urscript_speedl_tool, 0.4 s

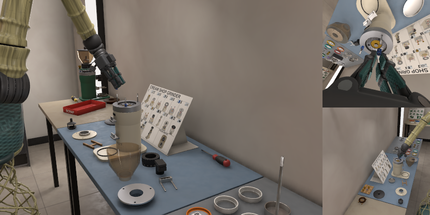R -206 256 1369, 53 82 -21, 38 0 93, 11. Base. Camera 594, 0 27 96, 100 1 0

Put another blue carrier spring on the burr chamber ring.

speedl(in_tool([0.006, -0.001, 0.010, 0.00, 0.00, 0.00]), a=5)
rq_move(239)
set_base([0.000, 0.000, 0.000])
